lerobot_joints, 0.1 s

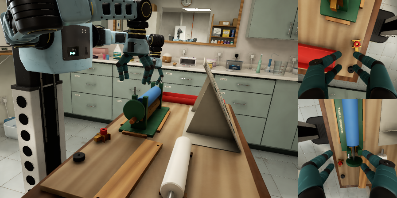R joints 101 41 -86 108 -78 97 -107, 432 -121 211, -1 2 -100, 100 -9 -1, 67, tips 19 -42 131, 19 42 131, -19 42 131, -19 -42 131. L joints 92 76 -92 123 -88 86 -121, 397 277 122, 2 -7 -100, -98 -20 0, 26, tips 18 21 131, 19 -21 131, -19 -22 131, -19 21 131. Torso joints 655. Base. Camera 666 -779 340, -25 93 -28, 96 28 6
{"right_j1.pos": 100.7, "right_j2.pos": 40.9, "right_j3.pos": -86.2, "right_j4.pos": 107.7, "right_j5.pos": -78.3, "right_j6.pos": 96.7, "right_j7.pos": -106.7, "right_grip.pos": 60, "right_thumb_x.pos": 18.6, "right_thumb_y.pos": -41.7, "right_thumb_z.pos": 131.2, "right_index_x.pos": 18.6, "right_index_y.pos": 42.0, "right_index_z.pos": 131.0, "right_middle_x.pos": -18.6, "right_middle_y.pos": 41.7, "right_middle_z.pos": 131.3, "right_ring_x.pos": -18.6, "right_ring_y.pos": -42.0, "right_ring_z.pos": 131.4, "left_j1.pos": 91.5, "left_j2.pos": 76.4, "left_j3.pos": -91.7, "left_j4.pos": 123.3, "left_j5.pos": -87.7, "left_j6.pos": 85.9, "left_j7.pos": -121.3, "left_grip.pos": 23, "left_thumb_x.pos": 18.2, "left_thumb_y.pos": 21.0, "left_thumb_z.pos": 131.0, "left_index_x.pos": 18.6, "left_index_y.pos": -21.2, "left_index_z.pos": 130.8, "left_middle_x.pos": -18.6, "left_middle_y.pos": -21.5, "left_middle_z.pos": 130.8, "left_ring_x.pos": -18.6, "left_ring_y.pos": 21.0, "left_ring_z.pos": 131.0, "t1.pos": 654.7, "forward.pos": 0.0, "left.pos": 0.0, "turn_left.pos": 0.0}

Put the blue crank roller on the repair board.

{"right_j1.pos": 99.7, "right_j2.pos": 26.7, "right_j3.pos": -87.1, "right_j4.pos": 97.6, "right_j5.pos": -80.3, "right_j6.pos": 95.4, "right_j7.pos": -107.3, "right_grip.pos": 61, "right_thumb_x.pos": 18.6, "right_thumb_y.pos": -42.1, "right_thumb_z.pos": 131.2, "right_index_x.pos": 18.6, "right_index_y.pos": 42.4, "right_index_z.pos": 131.0, "right_middle_x.pos": -18.6, "right_middle_y.pos": 42.1, "right_middle_z.pos": 131.2, "right_ring_x.pos": -18.6, "right_ring_y.pos": -42.4, "right_ring_z.pos": 131.4, "left_j1.pos": 92.8, "left_j2.pos": 71.1, "left_j3.pos": -90.0, "left_j4.pos": 116.9, "left_j5.pos": -85.3, "left_j6.pos": 88.4, "left_j7.pos": -127.2, "left_grip.pos": 23, "left_thumb_x.pos": 18.2, "left_thumb_y.pos": 21.8, "left_thumb_z.pos": 131.0, "left_index_x.pos": 18.6, "left_index_y.pos": -20.9, "left_index_z.pos": 130.7, "left_middle_x.pos": -18.6, "left_middle_y.pos": -21.9, "left_middle_z.pos": 131.1, "left_ring_x.pos": -18.6, "left_ring_y.pos": 20.5, "left_ring_z.pos": 130.8, "t1.pos": 654.8, "forward.pos": 0.0, "left.pos": 0.0, "turn_left.pos": 0.0}
